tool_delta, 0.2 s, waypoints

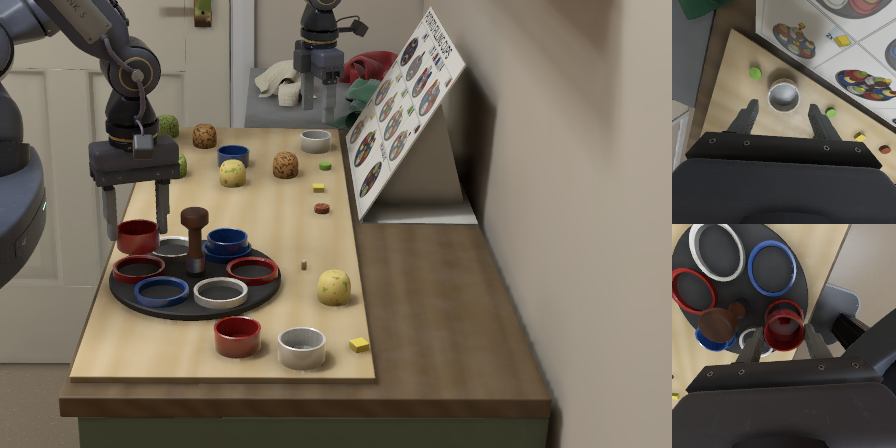R -250 591 1351, 0 100 0, -92 0 -40, 57. L -15 595 1928, 0 100 0, 47 0 -88, 72. Base. Camera 682, 1 39 92, 100 -3 0

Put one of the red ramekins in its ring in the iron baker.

R500502516500500500496 L497501520 B500500500
